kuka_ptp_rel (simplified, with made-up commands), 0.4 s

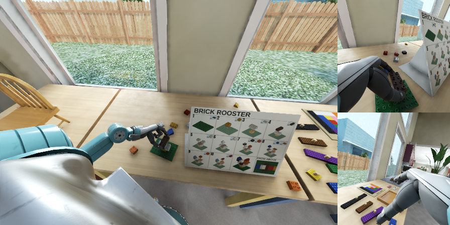R joints 32 3 15 117 -11 -65 36, 615 -383 274, 70 2 -71, 52 -69 50, 96, tips 15 -12 123, 21 106 124, 4 106 125. L joints -23 30 13 129 58 -45 29, 375 239 77, 15 -71 -69, -98 -22 1, 38, tips 15 -11 125, 15 -84 126, 6 -45 63. Torso joints 251. Base. Head 36 46. Camera 156 47 585, 56 41 -72, 59 -81 0

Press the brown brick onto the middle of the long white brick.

L: PTP_REL {A1 -0.39, A2 -0.10, A3 -0.06, A4 -0.15, A5 0.15, A6 0.43, A7 -0.46}
L: GRIP(23.2)
